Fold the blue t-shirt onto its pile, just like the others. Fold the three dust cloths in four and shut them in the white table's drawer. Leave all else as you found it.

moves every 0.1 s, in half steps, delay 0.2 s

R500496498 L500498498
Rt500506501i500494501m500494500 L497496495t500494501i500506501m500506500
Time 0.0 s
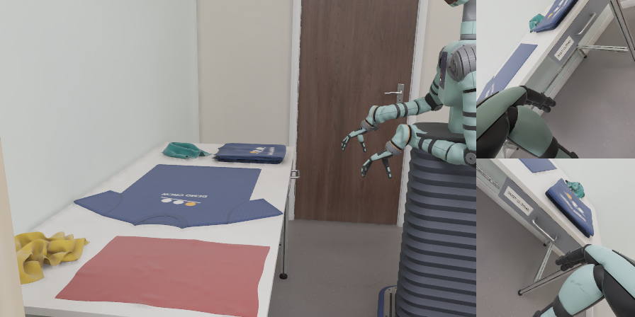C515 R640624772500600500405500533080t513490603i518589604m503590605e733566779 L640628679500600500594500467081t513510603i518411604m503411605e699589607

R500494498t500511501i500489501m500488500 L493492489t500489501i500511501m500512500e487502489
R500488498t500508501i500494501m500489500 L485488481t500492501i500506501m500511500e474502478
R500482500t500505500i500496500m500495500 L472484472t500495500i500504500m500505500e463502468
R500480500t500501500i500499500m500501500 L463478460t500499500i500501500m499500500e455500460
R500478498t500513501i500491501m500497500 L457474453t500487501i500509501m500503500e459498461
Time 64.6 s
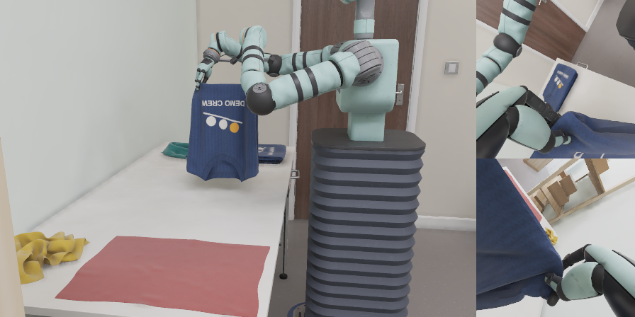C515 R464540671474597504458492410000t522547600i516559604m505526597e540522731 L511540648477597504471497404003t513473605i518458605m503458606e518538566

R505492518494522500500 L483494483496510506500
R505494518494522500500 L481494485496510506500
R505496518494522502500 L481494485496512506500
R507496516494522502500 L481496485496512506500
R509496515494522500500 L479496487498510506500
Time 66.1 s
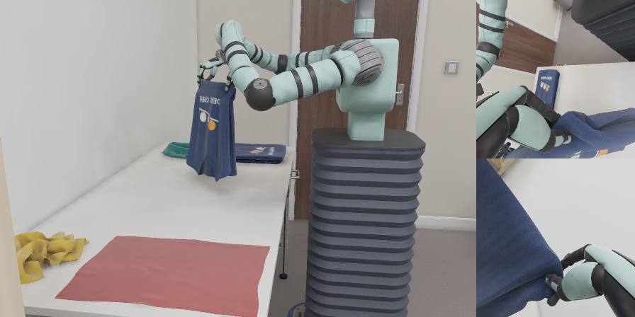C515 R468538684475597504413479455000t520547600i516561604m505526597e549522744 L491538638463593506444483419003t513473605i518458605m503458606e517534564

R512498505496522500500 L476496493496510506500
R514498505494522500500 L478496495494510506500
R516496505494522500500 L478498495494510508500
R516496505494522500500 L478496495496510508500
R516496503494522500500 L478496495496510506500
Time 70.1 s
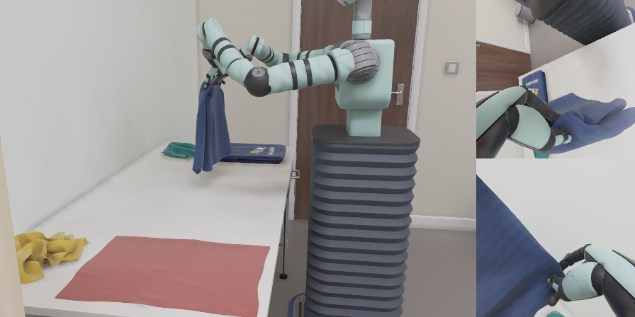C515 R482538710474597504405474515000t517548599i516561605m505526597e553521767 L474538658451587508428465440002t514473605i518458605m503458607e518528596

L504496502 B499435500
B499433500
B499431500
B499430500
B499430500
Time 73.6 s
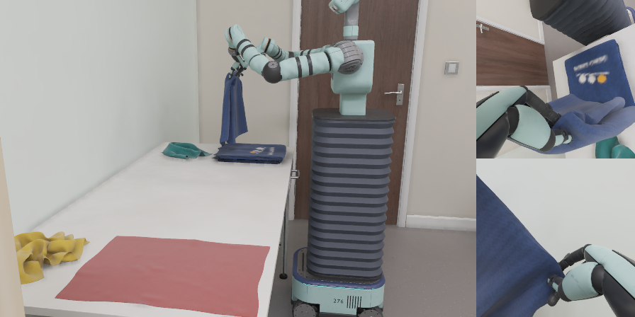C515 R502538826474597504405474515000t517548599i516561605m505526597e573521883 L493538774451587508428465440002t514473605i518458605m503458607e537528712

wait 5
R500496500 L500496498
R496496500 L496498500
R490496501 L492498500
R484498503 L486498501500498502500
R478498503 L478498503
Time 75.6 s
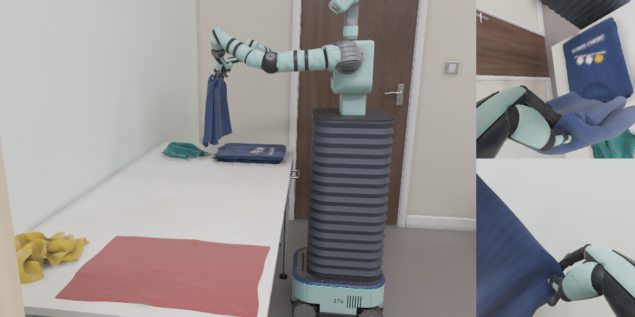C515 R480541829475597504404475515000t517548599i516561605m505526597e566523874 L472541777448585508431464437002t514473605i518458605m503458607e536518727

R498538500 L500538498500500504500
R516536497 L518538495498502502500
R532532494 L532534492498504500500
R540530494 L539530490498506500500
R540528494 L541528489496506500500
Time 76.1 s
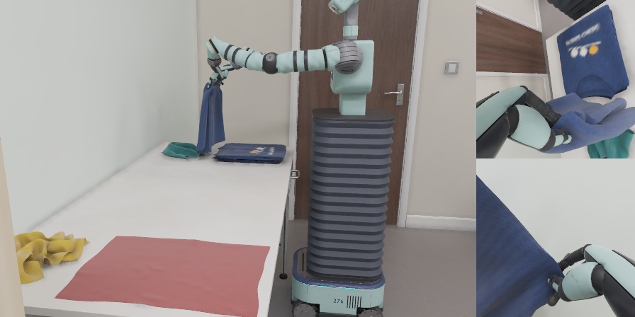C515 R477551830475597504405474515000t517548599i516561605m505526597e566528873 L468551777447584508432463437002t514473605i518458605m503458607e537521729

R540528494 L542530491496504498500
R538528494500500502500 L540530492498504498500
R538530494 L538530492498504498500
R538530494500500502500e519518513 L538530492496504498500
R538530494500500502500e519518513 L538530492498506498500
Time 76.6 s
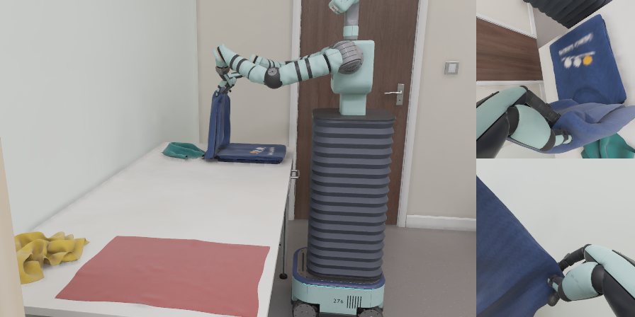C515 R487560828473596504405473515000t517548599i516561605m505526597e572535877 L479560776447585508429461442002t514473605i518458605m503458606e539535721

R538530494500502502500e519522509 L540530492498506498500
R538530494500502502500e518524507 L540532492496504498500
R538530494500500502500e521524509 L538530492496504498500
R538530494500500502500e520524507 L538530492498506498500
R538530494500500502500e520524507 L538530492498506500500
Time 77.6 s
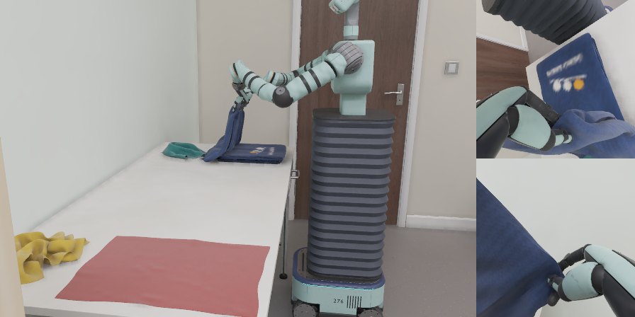C515 R507578825469595504406469515000t517548599i516561605m505526597e583547882 L498579772449586508423459451002t514473605i518458605m503458606e548554710

R538530492500500502500e522522501 L536530492498506498500
R536530494500500504500e524522501 L538530494496504500500
R536530494e524522501 L538530494496504500500
R538530494500500502500e524522501 L536530492496506500500e524528495
R538532494500500504500e524522501 L538530492496506500500
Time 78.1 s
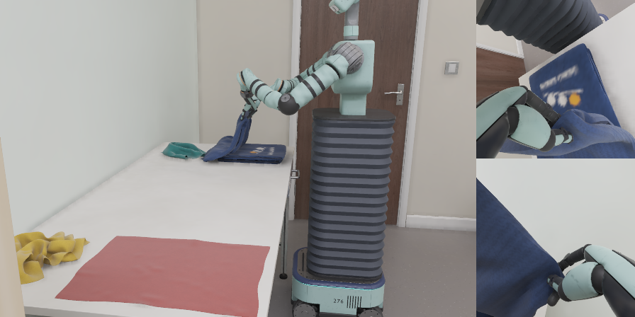C515 R517588823466594505407466515000t517548599i516561605m505526597e590554883 L508588771450586507421458456002t514473605i518458605m503458606e554561706

R538530494e524522499 L538530494496506500500
R538530494500500504500e524520499 L536530494496508500500
R538530494e524520499 L536530494496506500500
R538530494500500504500e526520496 L538530492498506500500
R538530494e526518496 L538532492498506500500
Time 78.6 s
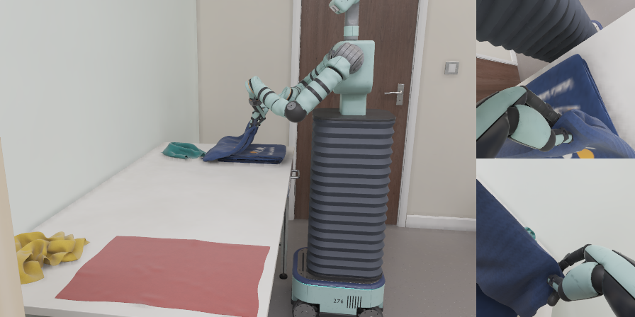C515 R526597822463593505408463515000t517548599i516561605m505526597e597560883 L518597769450586507419456462002t515473605i518458605m503458606e560568704

R538530494502500504500e524518495 L536530494496506500500
R538532494502500504500e524518495 L536530494496506500500
R536532494500500504500e524516495 L538530494496506500500
R536530494500500504500e524516495 L538530494496506498500
R538530494500500504500e526516494 L538530494496508500500
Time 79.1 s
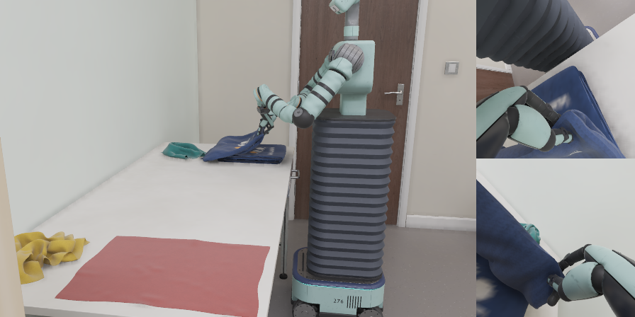C515 R535605820460592506410460514000t517548599i516561605m505526597e604566882 L527605768450586508417454468002t515473605i518458605m503459606e568574701

R538530494e524516493 L536530492496508500500
R538530492500500504500e524516493 L536530492496506500500
R538530494e524516493 L536530494496506500500
R536528494500500504500e522512493 L536526494496506500500
R532524494500500504500 L534522494496506500500
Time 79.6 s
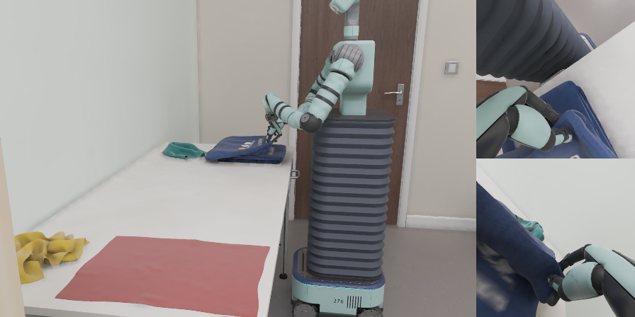C515 R546616818457590507411456514000t517548599i516561605m505526597e611570881 L538616766450586508415453476002t515472605i518458605m503459606e576578699

R528518496 L528518494498504500500
R524514495500500502500 L522514495498504500500
R520508495 L520510497
R514504497 L514506497500502500500
R508502500 L508500498
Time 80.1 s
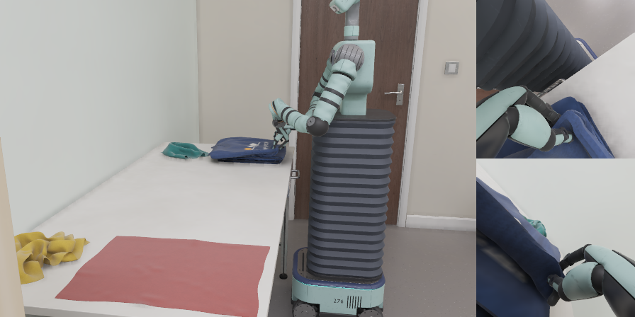C515 R554622817454589507413454514000t517548599i516562605m505526597e617573879 L546622765450586508414452481002t515472605i518458605m503459606e582581698

L506498498
R504498500
hold
hold
hold
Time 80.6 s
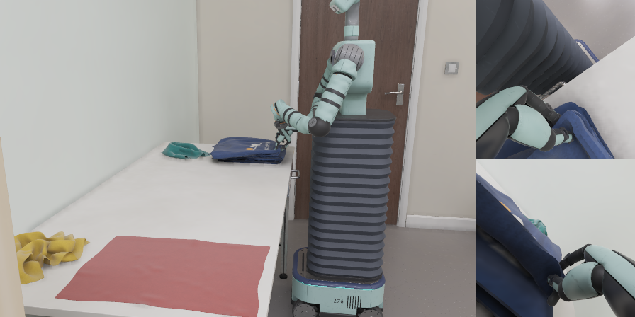C515 R556623817454589507413453514000t517548599i516562605m505526597e618574879 L547623764450586508414452482002t515472605i518458605m503459606e583582697

hold
hold
L502498500
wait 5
R504496500 L504498500498502500500
R506496502502498498500 L508498500
R510496501502496496500 L510496499
R512496501502494496500 L510496501500502500500
R510498501502494496500 L512498501498504500500
R510498501502494496500 L512498501
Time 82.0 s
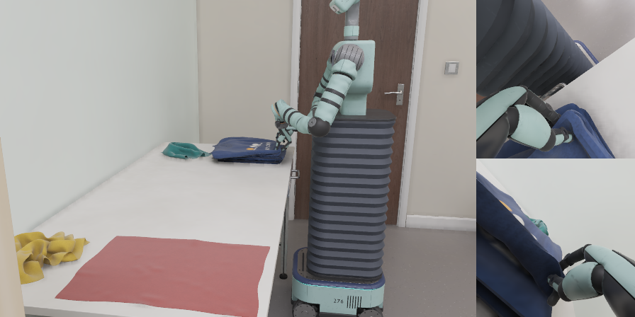C515 R556623817455589507412454513000t517548599i516562605m505526597e618573880 L548623764450586508414452484002t515472605i518458605m503459606e583582697

R510496501502494496500 L512498501498502500500
R510496499502494496500 L510498501
R510496499502496496500 L510496499500502500500
R508496502502498498500e492492506 L508496500500502500500
R506498502502498498500e492494504 L506498500
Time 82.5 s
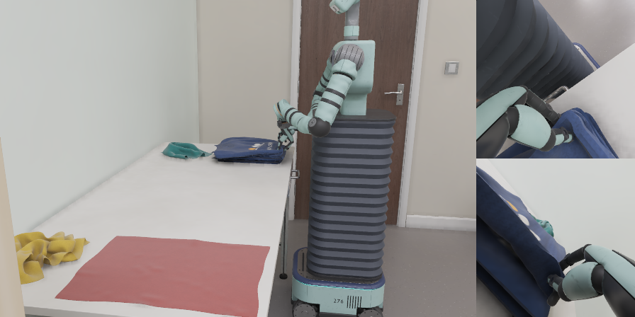C515 R559623818459591506409458506000t517548599i516562605m505526597e618571882 L551623765450586507414452486002t515472605i518458605m503459606e583582698

hold
hold
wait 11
Rt494487505i502511501
Rt493476505
Rt493474505
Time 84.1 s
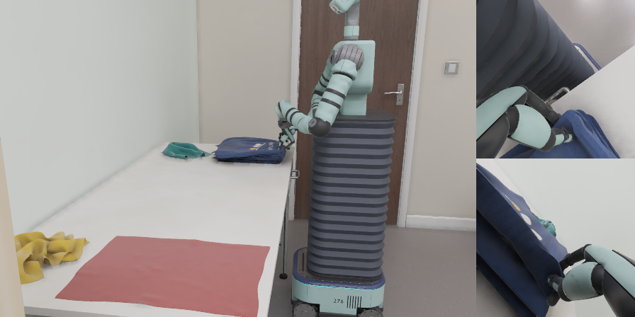C515 R560623818460591507409460504000t517548599i516562605m505526597e617570883 L552623765450587508413452487002t515472605i518458605m503459606e584582698

Rt494475503i500505500
Rt494476501
hold
hold
hold
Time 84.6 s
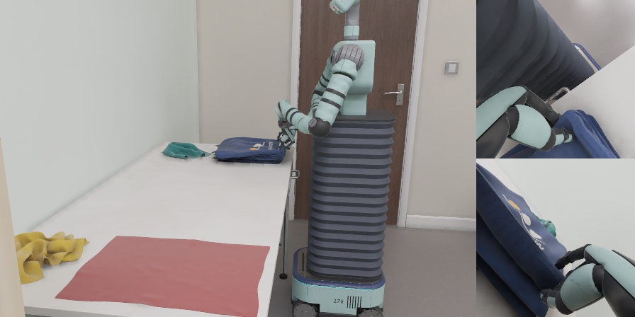C515 R560623818460591507409460504010t514525604i518573606m505523595e617570883 L552623765450586508413452487002t515472605i518458605m503459606e584582698

Rt498497500
hold
hold
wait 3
R504494500 L502496500t503459477i497525485m501513492
R504492502 L502492500t500480492i499505497m500496498
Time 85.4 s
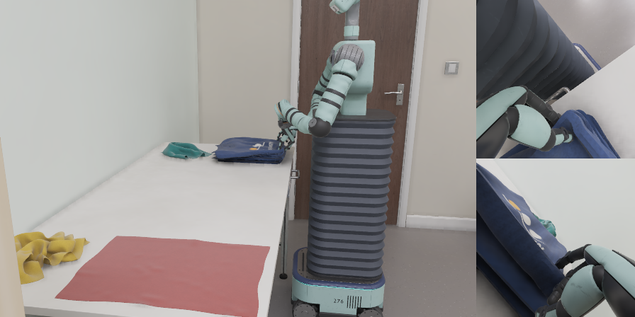C515 R560623818460591507409460504027t508510604i517573606m505525597e617570883 L552623765450586508413452487002t515472605i518458605m503459606e584582698

R504492504 L504490498t498512500i500478502m500477501
R506492504 L504492498t497527499i500470500m500468500
R506492504 L504492498t498531499i500471499m500472499
R506492504 L504490498t499519499i500481498
R506492504 L504490498t500506499i500492499
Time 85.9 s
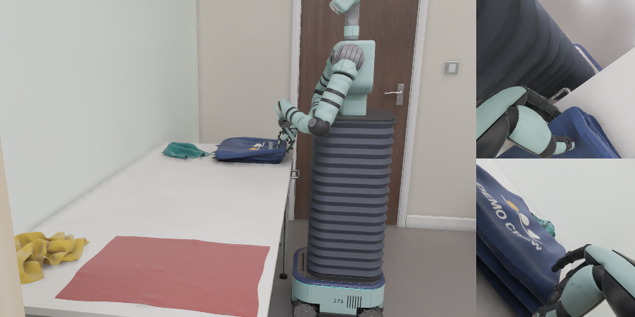C515 R561622819460591506409460504027t508510604i517573606m505525597e618569884 L552622765451587508413452487041t513487606i518435607m503433607e583582697

R504490504 L502490498m500499500e502502502
R504490504 L502492498t500499500i500501500
R506492506 L504492498i500501500
R506492506 L504490498
R506492504 L504490500
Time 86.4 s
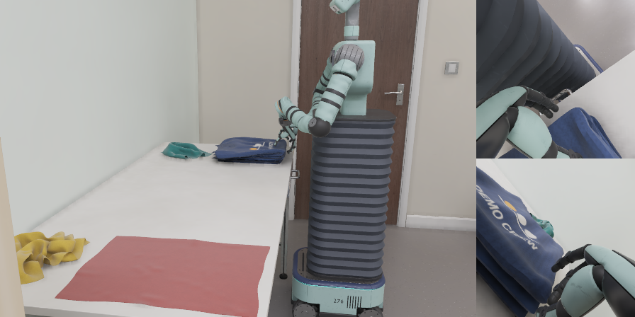C515 R562620820460591506409460504027t508510604i517573606m505525597e619568886 L553620765451587508413452487063t513498604i517423605m503423606e583582697

R504490504 L504492500
R504490504 L502492498
R504492502 L502490498
R504492502 L502490498
R504490506 L502488494500498498500
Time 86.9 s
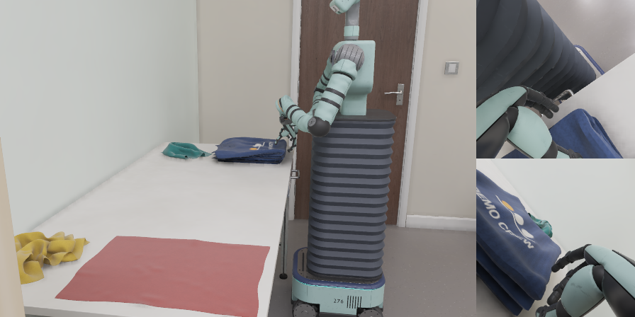C515 R563619822460591506409460504027t508510604i517573606m505525597e620567887 L553618765450587508413452487062t512498604i517423605m503424606e583581697

R501484510500500498500 L499482490502494496500
R499474518498500496500 L495470484506486494500
R498464526498500494500e494462530 L491460479509480489500
R496456530500500492500e490454535 L488452473511476487500
R494452534499500490500 L486450467511472485500
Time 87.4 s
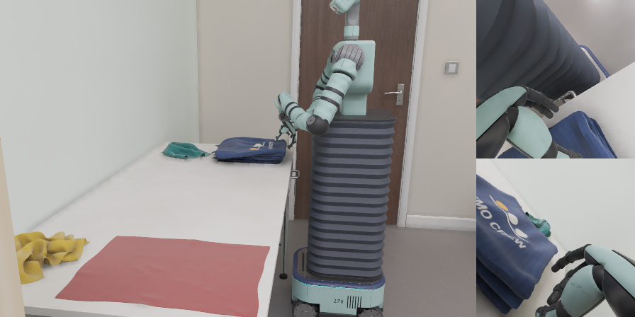C515 R563614825462592505408462505027t508510604i517573606m505525597e621563890 L553613762453588507413456479062t512498604i517423605m503424606e581579694

R490456535500500492500 L484454465511470485500e496482464
R488462531500500492500 L484460467511470487500
R489470523500500494500 L484470471509470491500
R491478517500498496500 L486478473508468494500
R491482515 L486482475508468496500
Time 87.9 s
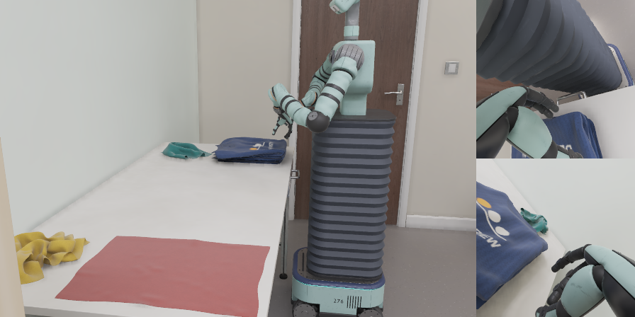C515 R561604834470595505405470505027t508510604i517573606m505525597e619549899 L549602753463593505418470451062t512498604i517423605m503424606e579574684

R489482513500498498500 L484484475508468496500e523502483
R489484513 L482486473510468495500
R487484513500500496500 L484488473510468495500
R487486515500498496500 L484488473508468496500
R487486515500498498500 L482488473508468496500
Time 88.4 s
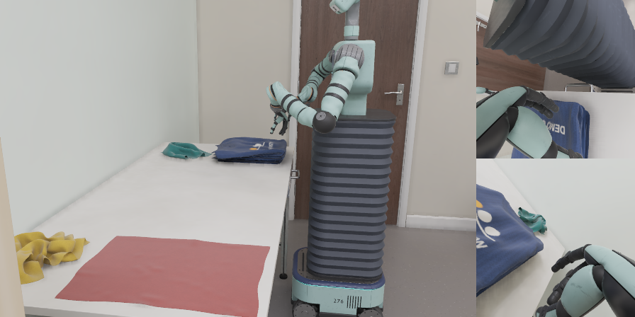C515 R557600838472596504404472503027t508510604i517573606m505525597e617542903 L544598746467594502436479426062t512498604i517423605m503424606e584574678

R487484515500498498500 L482488473508468496500e521504489
R487484513500498496500 L482486473508468496500e521504491
R485486513 L484486473508466496500e521502491
R485486513500500498500 L482488473508466496500e521500491
R487484515500498496500 L482488471510468495500e519502491
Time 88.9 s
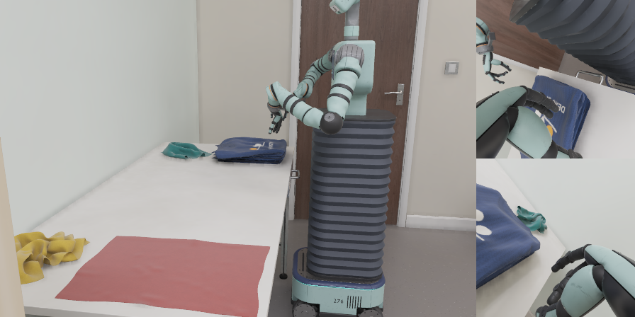C515 R553596842476597503403476501027t508510604i517573606m505525597e616535905 L539595739472596500461489408062t512498604i517423605m503424606e590574674

R487484515 L482486471510468495500e520502493
R485486515502500498500 L484488473508468496500e518502495
R485484515502498496500 L484488473508468496500e516500495
R487484513 L482488473508468496500e516502495
R487484513500498498500 L482486473508468496500e514502497
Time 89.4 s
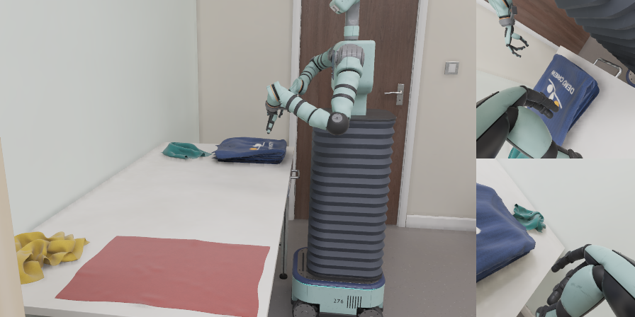C515 R548593847479598503402479500027t508510604i517573606m505525597e615528906 L534592731477597500492498400062t512498604i517423605m503424606e595574672

R487486515500498498500 L484488473508468496500e514502497
R487486515500500496500 L484488473508468496500e514502497
R487486513 L484488475508470496500e512502499
R489486511500498498500 L487490477508474496500e510502499
R493490508 L491492483504482498500
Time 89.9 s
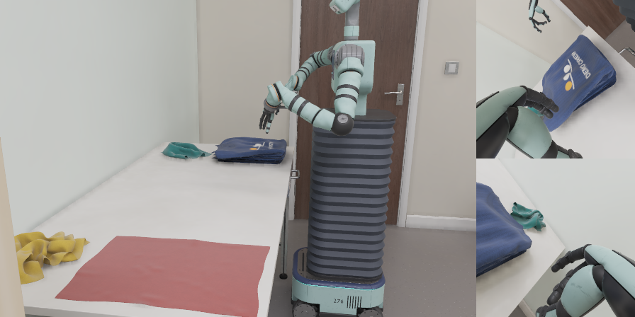C515 R544590851482598503402482499027t508510604i517573606m505525597e614522907 L529589724481598502523506403062t512498604i517423605m503424606e599574671

R496492504 L495494490502488500500
hold
R502496500
L502496500500500500500
hold
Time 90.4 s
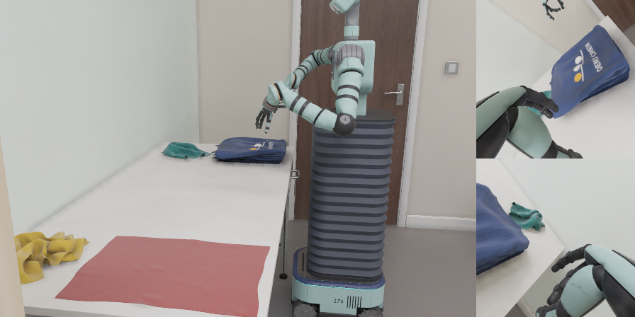C515 R542588852483598503402483498027t508510604i517573606m505525597e614520907 L527588721483598503535509407062t512498604i517423605m503424606e601575671

hold
B501507500
B503518500
B505531500
B506542499
B508550499
B509557500
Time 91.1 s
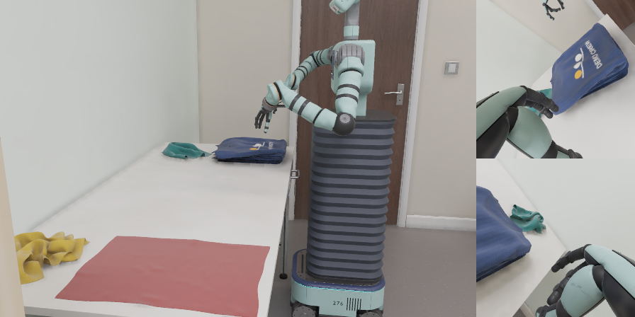C515 R541589847482598502402482498027t508510604i517573606m505525597e611520900 L525588715483598502535508407062t512498604i517423605m503424606e599575663

B509560500
B509560499
B509558499
B508552500
B507544500
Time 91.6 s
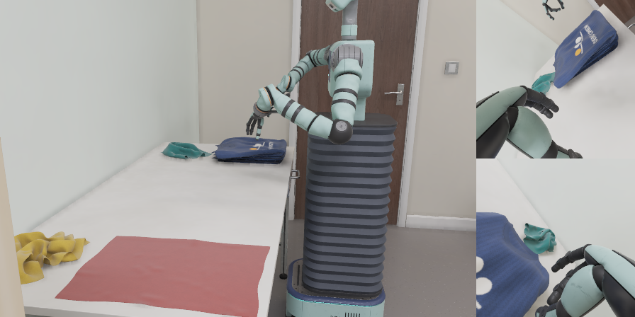C515 R531588815483598503402483498027t508510604i517573606m505525597e602520870 L514588683483599503535509407062t512498604i517423605m503424606e589575633

B505533500
B503521500
hold
hold
hold
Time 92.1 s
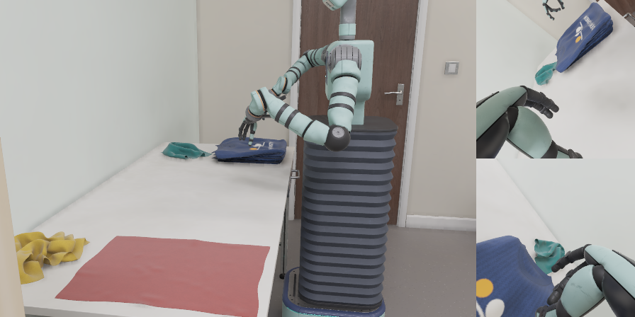C515 R524588794483598503401483498027t508510604i517573606m505525597e596520849 L508589662483599503535509407062t512498604i517423605m503424606e582575612

hold
hold
hold
hold
hold
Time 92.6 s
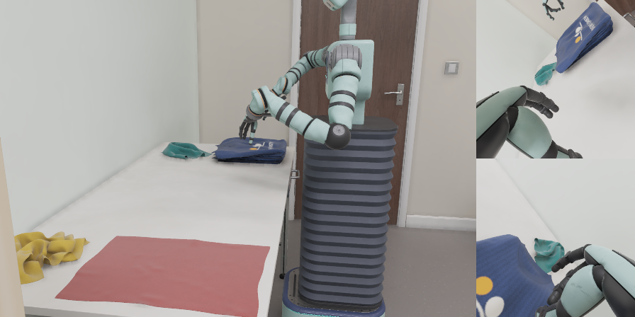C515 R524589795483598502402483499027t508510604i517573606m505525597e596520849 L508588663483598502534508406062t512498604i517423605m503424606e582575612

hold
hold
R494496502t505504500i500492499m499512505 L502494500
R484492501500498498500t505502501i500493500m498537509 L500492496500498500500
R470490504 L499486492500496500500
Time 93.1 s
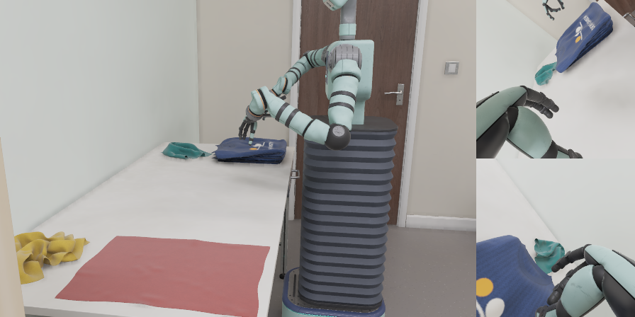C515 R524588794483598503402483499027t508510604i517573606m505525597e596520849 L508588663483598503535509407062t512498604i517423605m503424606e582575612

R456486509500496498500m500522502 L497480490502494500500
R441484514500496496500m500512500 L497474488502494500500
R429480517500496494500 L497470488502492500500
R425478519500494494500 L495468486502492500500
R423478517500494496500m500502500 L495468486502492500500
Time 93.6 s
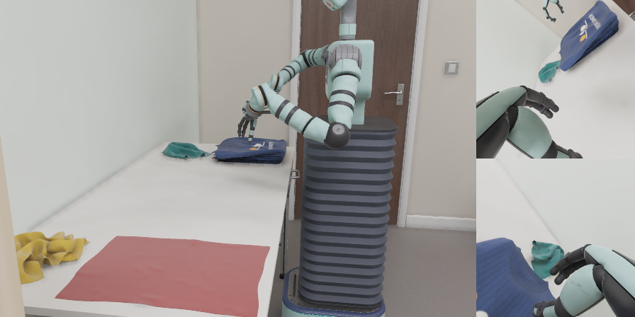C515 R514586796485599502401485496040t512512605i517566606m504562605e590519848 L507584661483599503538509408062t512498604i517423605m503424606e581573610

R423478517500494496500 L497468484500490500500
R423478517500494496500e448482477 L497468484502490500500e493490490
R423478517500494496500e446484473 L495468486502492500500e491492493
R423478519500494494500 L495470486502492500500
R423478519500494494500 L495468486502492500500
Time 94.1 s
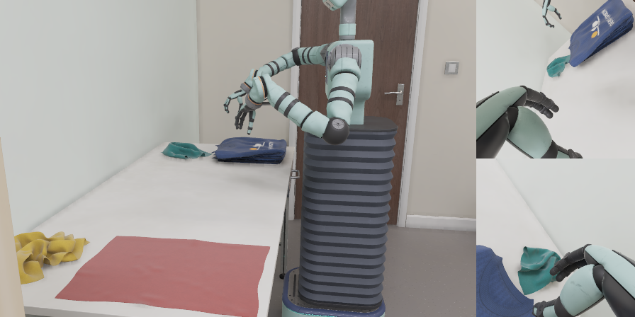C515 R492581801491600501401491490042t512512605i517566606m503566606e577515843 L505576657483599503546510412062t512498604i517423605m503424606e579569606

R423478517502494496500 L497468486502492500500
R425480517502496496500 L497468486500490500500
R429480517500496496500 L497470486500490500500
R437482516500496498500 L497474488502494500500
R451486513502496498500 L497478492502496502500
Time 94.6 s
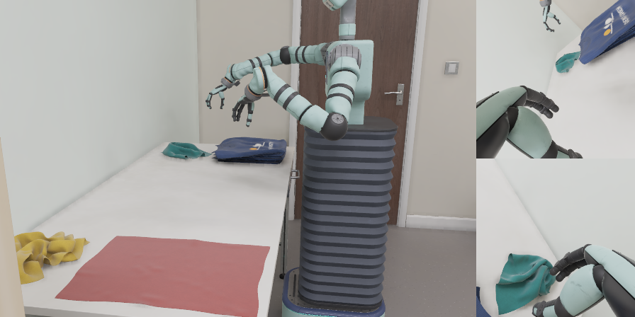C515 R470576806497600500401498484042t512512605i517566606m503566606e562514832 L504568653483599502554511416062t512498604i517423605m503424606e577564602

R468490508 L500484494500496502500
R482494505500498500500 L502488496500496500500
hold
R502498502
hold
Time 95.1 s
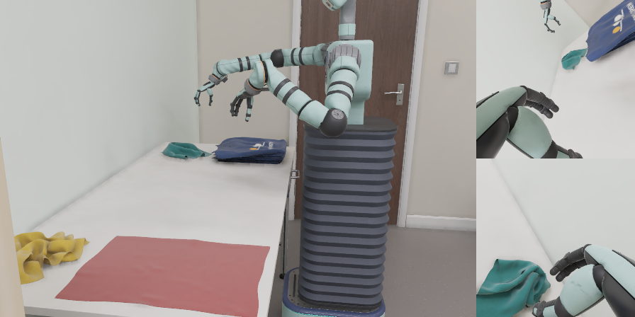C515 R457573809500600499402500481042t512512605i517566606m503566606e552518822 L503563651483598502558512419062t512498604i517423605m503424606e576560600

hold
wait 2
R502500500 L502500500
R502510500e498524498 L502510500e503484478
R504524500e500546502 L502524502e505474460
R504538500e500560504 L502536500e506484462
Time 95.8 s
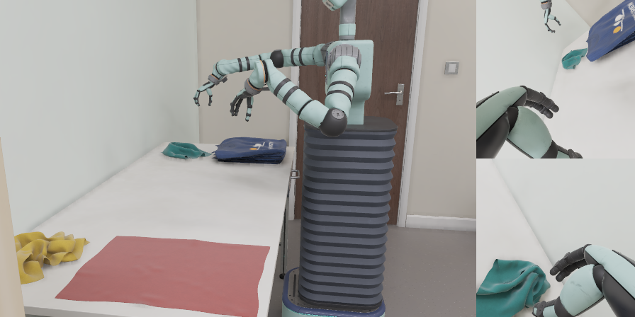C515 R457574809500600500402500481042t512512605i517566606m503566606e551518822 L503563651483598502558512419062t512498604i517423605m503424606e576561600

R502544500e498564502 L502544500e506492468
R502550502e498564502 L502548500e504500476
R502542502500500500500e496556504 L502540500e501506482
R502536500e496552506 L502534502e497510486
R502534500e496552506 L502536502e495512488
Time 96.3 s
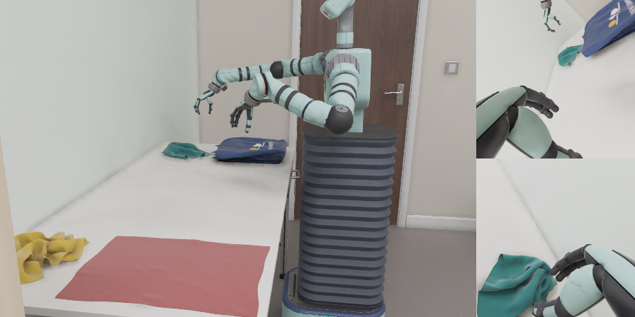C515 R457586809500600500402500481042t512512605i517566606m503566606e552534823 L502575651483599502558512419062t512498604i517423605m503424606e578557590

R504536502e496550506 L502536500e497512488
R504534502e496546506 L504534500500500498500e497512490
R502530500e496544506 L504530500e495512492
R502532500e494546506 L502530500e495512492
R502536500e496548506 L502536500e497512492
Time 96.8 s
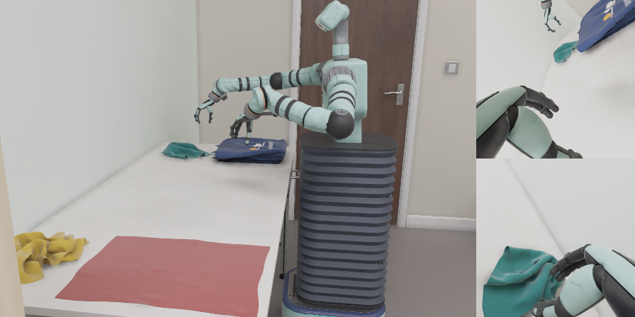C515 R457597809500600500402500481042t512512605i517566606m503566606e552547826 L502586651484599502558511419062t512498604i517423605m503424606e578560587

R502532500e497546508 L502534500e497510492
R504532500e497548508 L502532500e497510492
R504532500e497548508 L502532502e498510494
R504526502e497546508 L504528502e498506494
R502516502e497540510 L504518500500500502500e498502494
